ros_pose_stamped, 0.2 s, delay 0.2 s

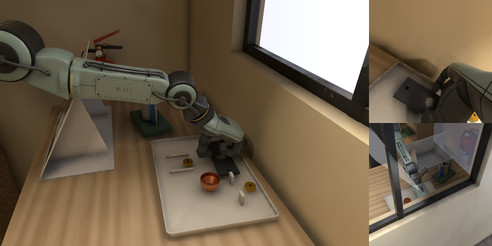R 846 -26 819, -1 10 -99, 100 -7 -1, 30, tips 22 22 131, 22 90 131, 8 52 84, -13 49 74. Camera 590 -630 1289, 21 85 -49, 97 -24 0
pose: {position: {x: 0.8461, y: -0.0265, z: 0.8188}, orientation: {x: -0.732, y: -0.679, z: -0.032, w: 0.039}}
gripper: {position: 0.0297}
thumb: {thumb_x: 0.0219, thumb_y: 0.0223, thumb_z: 0.1310}
index: {index_x: 0.0220, index_y: 0.0897, index_z: 0.1314}
middle: {middle_x: 0.0080, middle_y: 0.0524, middle_z: 0.0836}
ring: {ring_x: -0.0133, ring_y: 0.0492, ring_z: 0.0743}

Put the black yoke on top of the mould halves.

pose: {position: {x: 0.8464, y: -0.0265, z: 0.8331}, orientation: {x: -0.732, y: -0.679, z: -0.033, w: 0.039}}
gripper: {position: 0.0149}
thumb: {thumb_x: 0.0219, thumb_y: 0.0313, thumb_z: 0.1291}
index: {index_x: 0.0230, index_y: 0.0817, index_z: 0.1295}
middle: {middle_x: 0.0080, middle_y: 0.0524, middle_z: 0.0825}
ring: {ring_x: -0.0133, ring_y: 0.0499, ring_z: 0.0728}
